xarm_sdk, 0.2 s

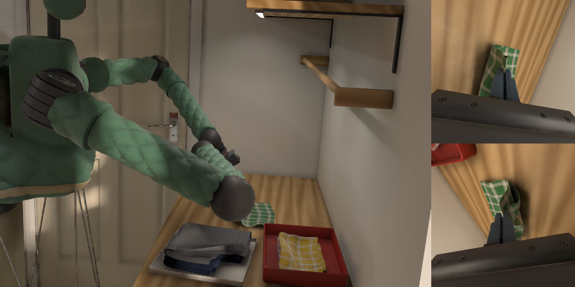R 669 73 912, 59 10 -80, -80 22 -56, 2. L 727 262 906, 58 2 -81, 80 -22 56, 2. Base. Camera 251 -1641 1529, 19 95 -23, 98 -18 5
right.set_servo_cartesian([669.3, 73.1, 912.1, -144.9, 12.3, -97.1])
right.set_gripper_position(18)
left.set_servo_cartesian([727.1, 262.2, 906.4, 145.2, -8.3, 80.3])
left.set_gripper_position(18)
base.move(0.0, 0.0, 0.0)

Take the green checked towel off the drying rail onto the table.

right.set_servo_cartesian([648.9, 78.6, 893.6, -142.9, 11.9, -96.7])
right.set_gripper_position(0)
left.set_servo_cartesian([707.1, 268.2, 886.4, 143.2, -8.1, 80.6])
left.set_gripper_position(0)
